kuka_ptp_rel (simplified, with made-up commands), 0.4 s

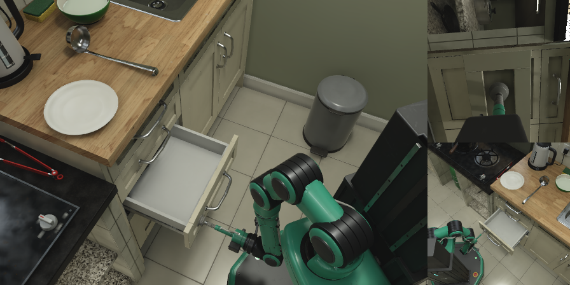R joints 76 79 66 58 -32 -109 -102, 281 -320 507, 70 -72 0, 1 1 100, 40. Torso joints 488. Camera 446 185 1715, -22 -54 -81, -94 35 2

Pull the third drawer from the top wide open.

PTP_REL {A1 2.95, A2 0.51, A3 0.86, A4 -0.10, A5 -3.31, A6 -0.41, A7 -1.77}
